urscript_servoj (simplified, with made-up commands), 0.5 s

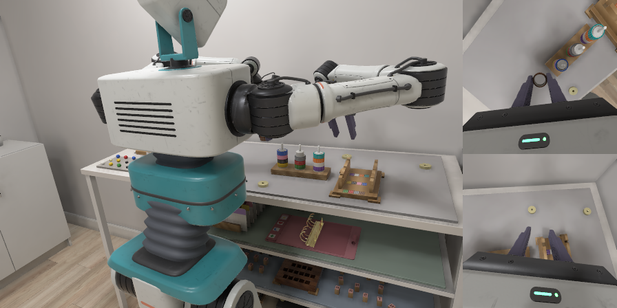R joints 95 55 -92 112 -117 78 -110, 563 -266 149, 53 -9 -84, -18 -98 -1, 48. L joints 105 15 -100 87 -82 77 -141, 504 6 138, 14 -9 -99, -53 -85 0, 36. Torso joints 359. Base. Camera -515 -503 476, 79 52 -33, 52 -85 -9
right: servoj([1.6640, 0.9566, -1.6113, 1.9508, -2.0408, 1.3652, -1.9124])
right: rq_move(159)
left: servoj([1.8265, 0.2668, -1.7532, 1.5221, -1.4255, 1.3383, -2.4660])
left: rq_move(183)
set_torso([0.359])
set_base([0.000, 0.000, 0.0000])

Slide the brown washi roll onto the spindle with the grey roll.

right: servoj([1.5868, 1.0033, -1.6367, 1.6486, -2.0470, 1.2156, -2.0677])
right: rq_move(153)
left: servoj([1.8402, -0.0585, -1.6656, 1.1941, -1.3639, 1.4152, -2.6358])
left: rq_move(186)
